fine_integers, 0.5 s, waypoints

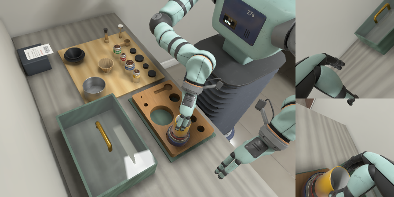R 467 182 915, -1 0 -100, 82 57 -1, 50, tips 13 6 105, 18 69 105, 3 68 105. L 480 382 1000, 0 0 -100, -100 0 0, 81, tips 13 10 103, 18 -89 104, 3 -89 105. Base. Camera 815 417 1529, -37 -49 -79, -85 53 8
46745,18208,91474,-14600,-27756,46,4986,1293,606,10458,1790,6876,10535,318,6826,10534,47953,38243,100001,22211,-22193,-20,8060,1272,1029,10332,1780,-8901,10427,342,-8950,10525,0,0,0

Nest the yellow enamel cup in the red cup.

46807,18194,87900,-14602,-27761,47,3514,1493,2406,10359,1756,5753,10426,336,6121,10417,47961,38225,100006,22223,-22203,-23,8060,1270,1029,10332,1784,-8901,10427,342,-8950,10525,6,10,-1
